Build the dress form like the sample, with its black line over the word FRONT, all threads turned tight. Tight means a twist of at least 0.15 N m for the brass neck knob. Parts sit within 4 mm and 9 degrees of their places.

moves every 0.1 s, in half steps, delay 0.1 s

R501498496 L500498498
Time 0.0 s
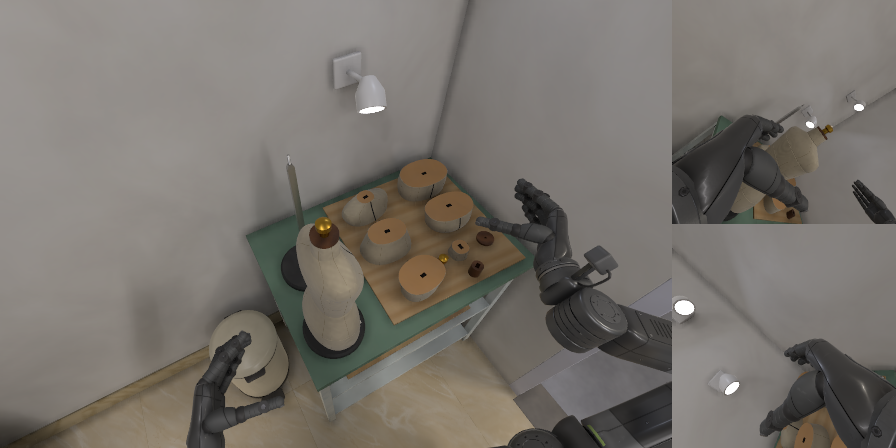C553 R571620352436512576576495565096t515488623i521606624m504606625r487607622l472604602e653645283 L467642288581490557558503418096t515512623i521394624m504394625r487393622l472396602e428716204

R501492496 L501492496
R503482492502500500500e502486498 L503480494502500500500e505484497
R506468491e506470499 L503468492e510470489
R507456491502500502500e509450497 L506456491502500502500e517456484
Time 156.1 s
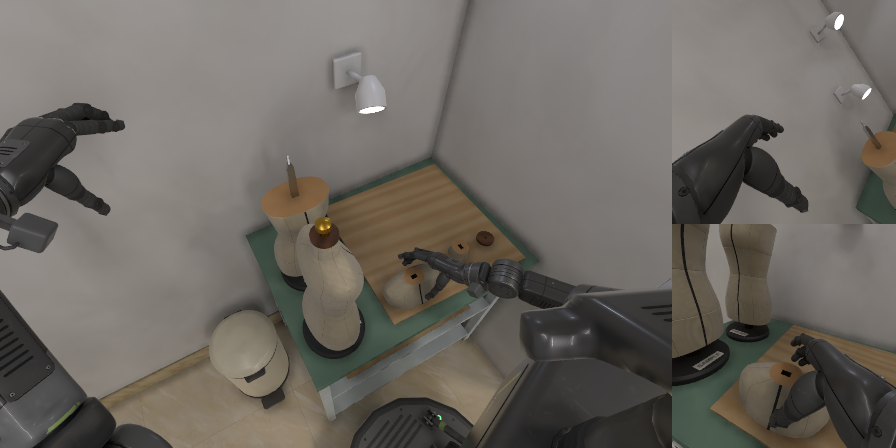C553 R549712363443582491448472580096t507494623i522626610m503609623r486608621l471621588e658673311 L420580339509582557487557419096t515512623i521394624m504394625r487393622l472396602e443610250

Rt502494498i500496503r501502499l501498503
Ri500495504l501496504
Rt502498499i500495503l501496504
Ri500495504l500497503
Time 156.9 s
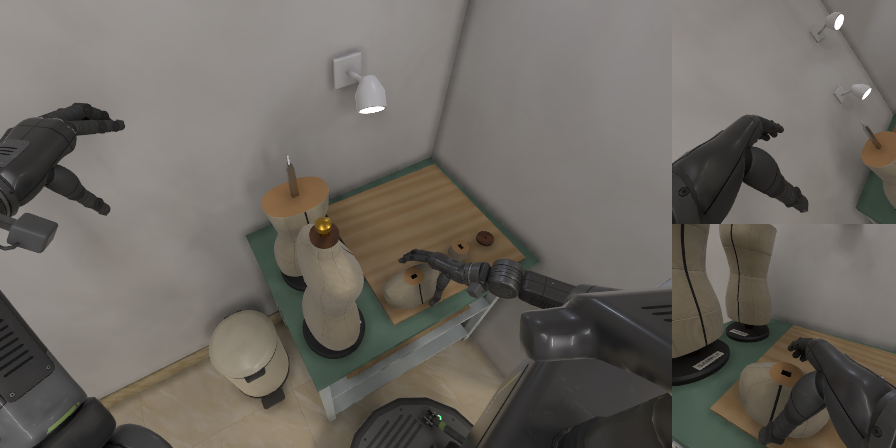C553 R549712363443582491448472580096t515481619i521616618m504613622r487614618l472613595e658673311 L420580339509582557487557419096t515512623i521394624m504394625r487393622l472396602e443610250

R490500507489496489500
R492502507487496489500
R492500507489496487500
R492500507489496487500
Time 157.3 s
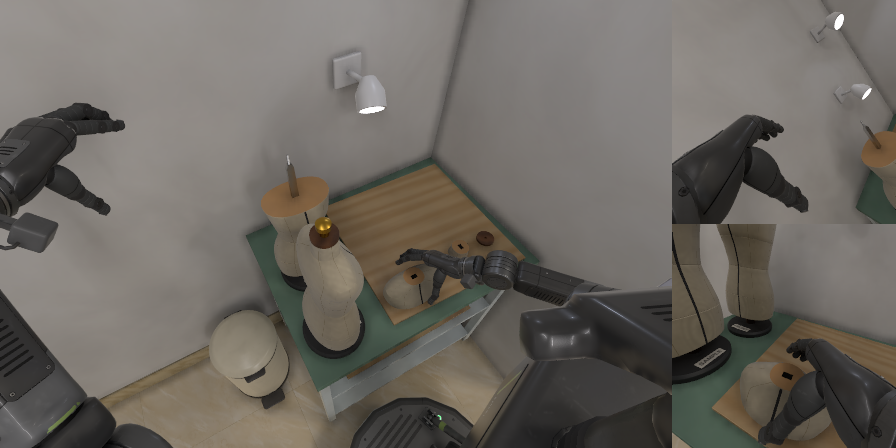C553 R547713364449584483444482581096t515481619i521613620m504613622r487614618l472611597e657672319 L420580339509582557487557419096t515512623i521394624m504394625r487393622l472396602e443610250

R492506505489498489500
R494514506491498491500
R496524502
R498530500498500498500
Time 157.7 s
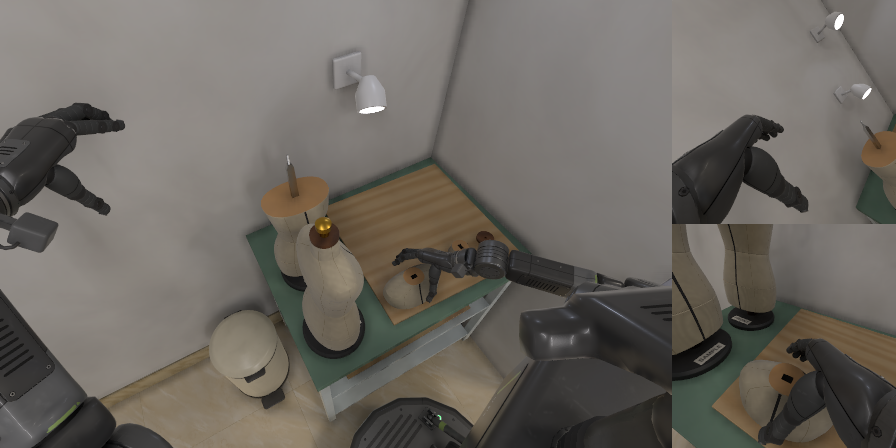C553 R546715365456586475441493581096t515481619i521612620m504613622r487614618l472611597e654671327 L420581339509582557488557419096t515512623i521394624m504394625r487393622l472396602e443610250

R500530498
R500524498
R500514498
hold
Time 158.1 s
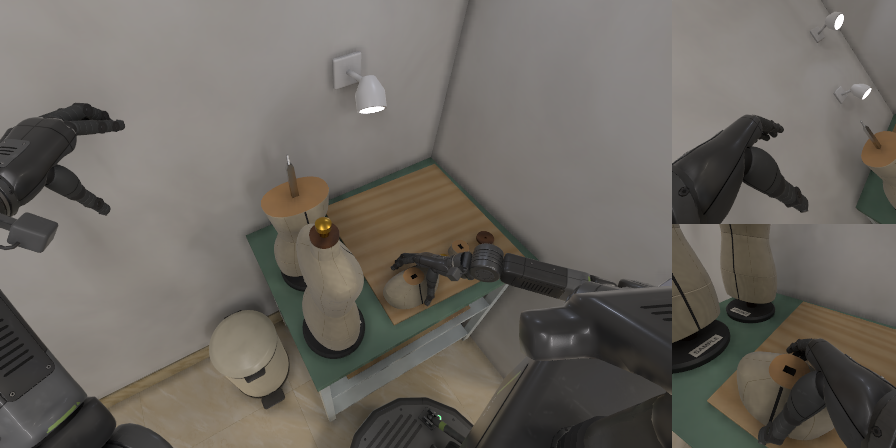C553 R546721365457586474441495581096t515481619i521613620m504613622r487614618l472611597e653673327 L420580339509582557488557419096t515512623i521394624m504394625r487393622l472396602e443610250

hold
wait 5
R500496500t500505503i500496503m500494503r500494503l500494504
Rt500510505i500490505m500489504r500488504l500490507
Rt500511505i500488505m500488503r500488503
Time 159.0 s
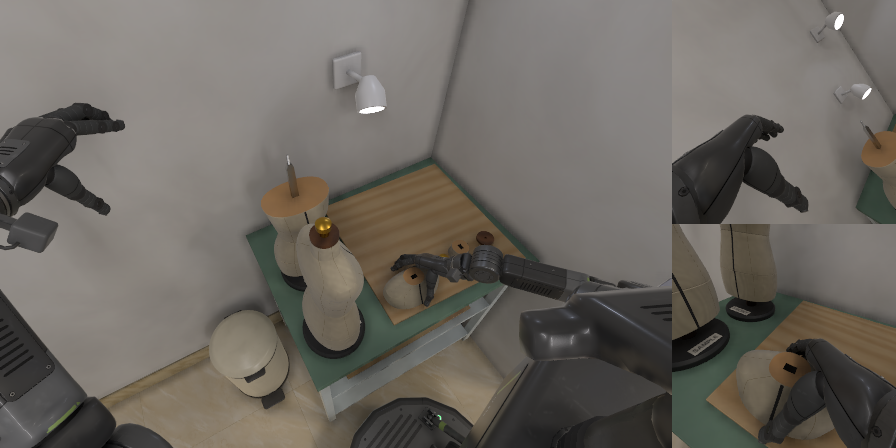C553 R546722365457587474441495581096t515483621i521611621m504610623r487611619l472608599e653673327 L420580339509582557488557419096t515512623i521394624m504394625r487393622l472396602e443610250

R500498498t500505501i500496501m500499500r500494501l500496503
Rt500515504i500491503m500496501r500497500l500498501
Rt500501500i500498500m500498500r500499500
Rt500498500
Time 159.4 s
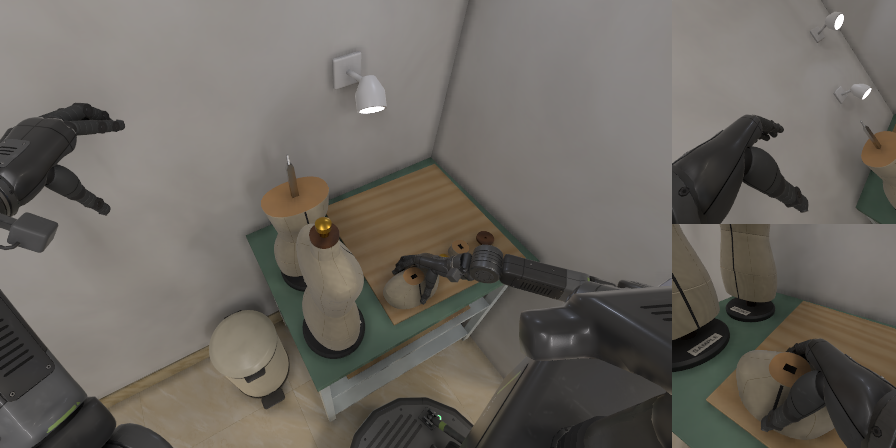C553 R546722365457587474441495581093t515494625i521601626m504603625r487601621l472600604e653673327 L420580339509582557487557419096t515512623i521394624m504394625r487393622l472396602e443610250

Rt500507501i500495501m500499500r500496500l500498501
Rt500519503i500494501m500498501
Rt500525503i500494501m500497501
R511500491
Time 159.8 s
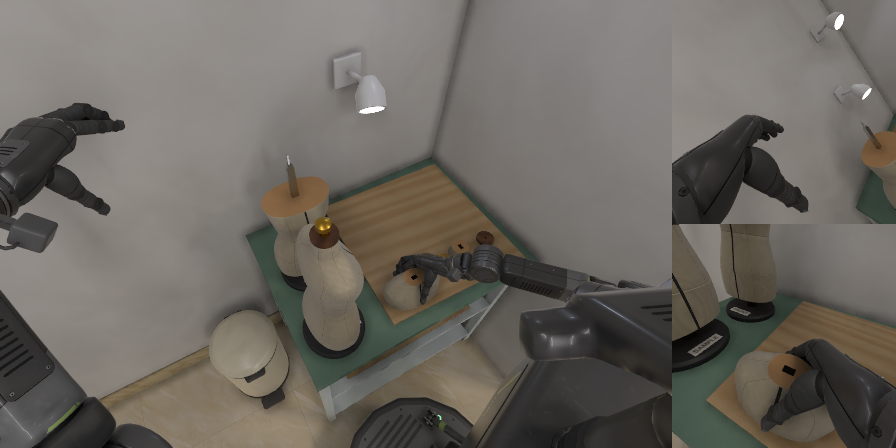C553 R546721365457586474441495581090t516493625i521598627m504600626r488598621l472597606e653673327 L420580339509582557487557419096t515512623i521394624m504394625r487393622l472396602e443610250

R525500478i499493501
R540504465t498519502i499493501r500499500
R549504457t497517502i499494501
R549504457t497515502i500495501m500499500
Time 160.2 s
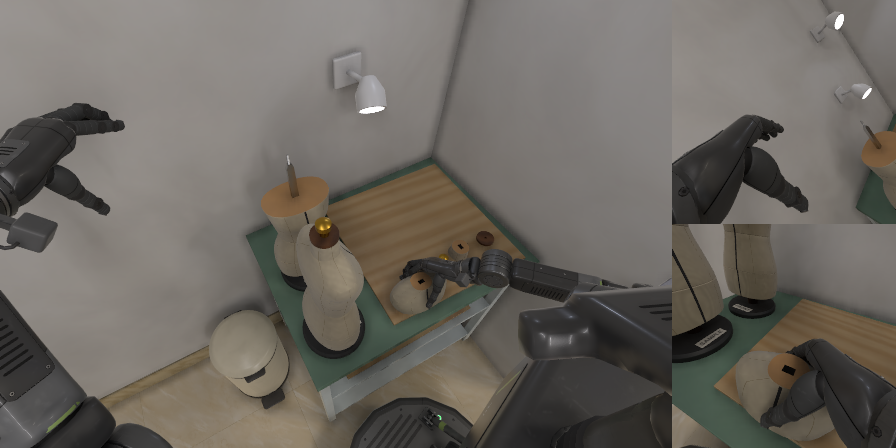C553 R551721361457586474441495581088t517495625i521599626m504599626r487597621l472597606e657670323 L420581339509582557488557419096t515512623i521394624m504394625r487393622l472396602e443610250

R545504461t496514502r500497501
R532504470500498500500t496513502i500496501
R517504483
R506504494r500499500
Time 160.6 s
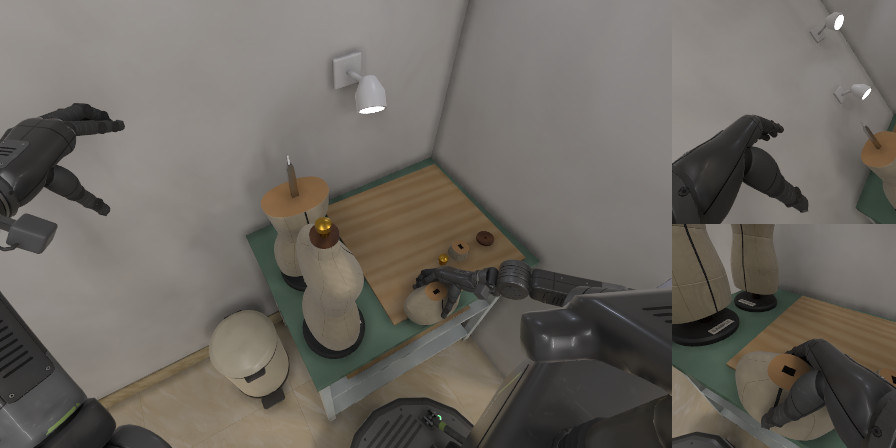C553 R559721354457586474441494580089t515495625i522599626m504599626r488597622l472597606e664664316 L420580339509582557487558419096t515512623i521394624m504394625r487393622l472396602e443610250

Rt498514502
Rt498515502i499495501
Rt499507501i500498500m500499500r500499500
Rt500499500i500501500m500499500r500499500l500501500
Rm500501500r500501500
Rt500499500i500502500m500502500r500502500l500502499
Rt499499500i500503499m500503500r500503500l500502499
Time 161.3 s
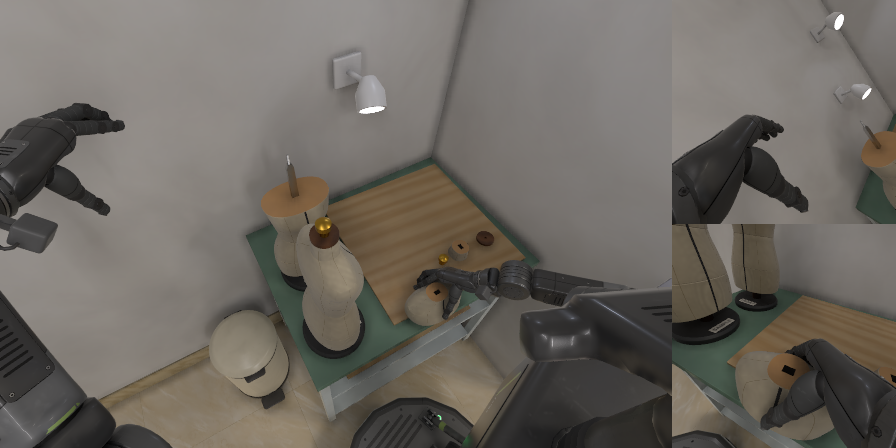C553 R559721354457586474441495580091t516493625i522600626m504600626r487598621l472597606e664663316 L420580339509582557487557419096t515512623i521394624m504394625r487393622l472396602e443610250

Rt499498499i500503499m500503500r500503500l500503499
Rt499490495i499510495m500510497r500513497l500509494
Rt499484493i499514493m500513494r500514495l500514491
Rt501484492i499517490m500512493r500516493l500513491
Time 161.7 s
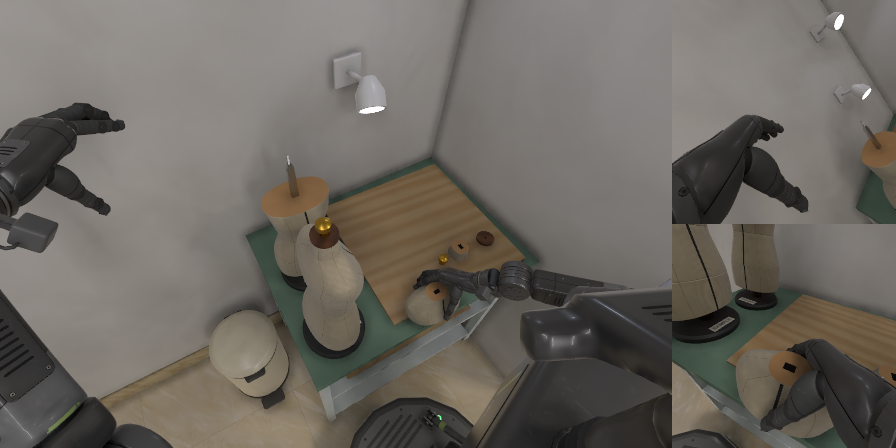C553 R559722354457586474441495580096t515491624i522604625m504605625r487604621l472601604e664663316 L420580339509582557487557419096t515512623i521394624m504394625r487393622l472396602e443610250

Rt499490494i500509494m500509494
Rt499496497l500504496
Rt500499499l499504497
Rr500501499
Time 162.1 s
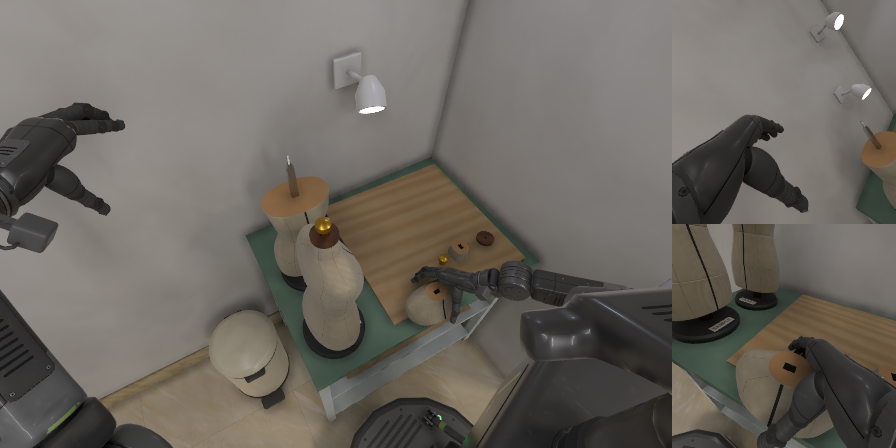C553 R559722354457586474441495580096t515475616i521618616m504618618r487619614l473612597e664663316 L420580339509582557487557419096t515512623i521394624m504394625r487393622l472396602e443610250

Ri500501500
R500500498506500504500l500502498
R502506496513500511500
R506510492519500515500
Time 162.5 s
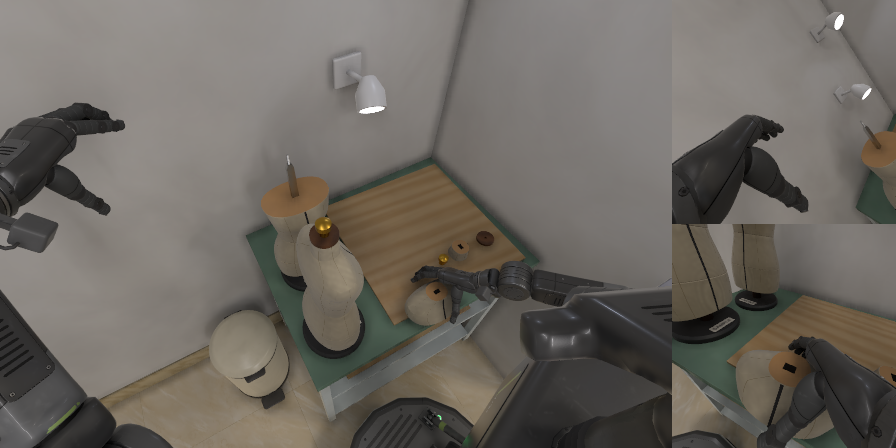C553 R559722354456586475441493580096t515475616i521619616m504619617r487620613l472615594e664663315 L420580339509582557487557419096t515512623i521394624m504394625r487393622l472396602e443610250

R506512492521500519500
R506512492519500519500
R504510494517500517500
R504508494513500513500
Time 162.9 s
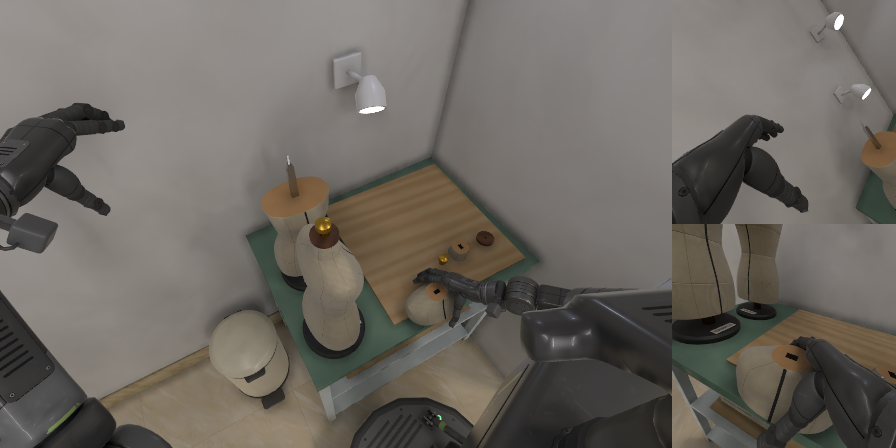C553 R560724353445583487443475578096t516475616i521619616m504619617r487620613l472614595e665663308 L420580339509582557487557419096t515512623i521394624m504394625r487393622l472396602e443610250

R502504496508500506500
hold
Ri500499501
hold
